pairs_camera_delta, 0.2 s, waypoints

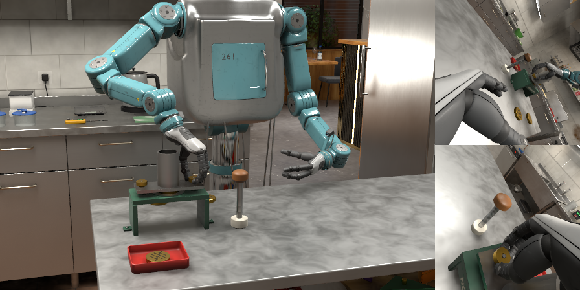R -65 87 1453, -1 97 23, 79 15 -59, 19, tips 13 30 124, 22 66 125, 4 62 125. L 219 53 1751, -99 -13 -4, 3 -52 85, 96, tips 15 12 123, 21 -106 124, 4 -106 125. Base. Camera 556, 1 -97 -23

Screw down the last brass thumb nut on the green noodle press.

R: position x=+0 y=+0 z=+0 grip=-15 thumb thumb_x=+6 thumb_y=+28 thumb_z=-11 index index_x=-1 index_y=-20 index_z=-7 middle middle_x=+0 middle_y=-10 middle_z=-4 | L: position x=+0 y=+0 z=+0 | base forward=+0 left=+0 turn_left=+0.0
